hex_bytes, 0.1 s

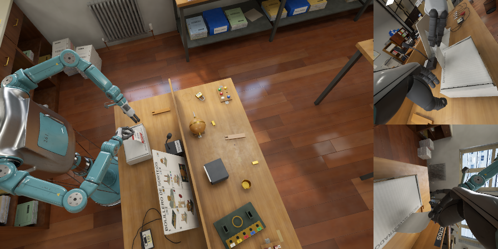R -450 1125 519, 55 76 34, -49 -4 87, 0, tips 12 45 122, 21 44 124, 3 49 123. L -470 1177 650, 2 100 -2, -76 3 65, 39, tips 15 -20 124, 21 -74 125, 4 -74 125. Base. Camera 1311, -9 89 45, 100 10 0

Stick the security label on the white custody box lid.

820802810800800800FFF800800800800800800800800800800800800800800800968800800800800800800800800800800800800
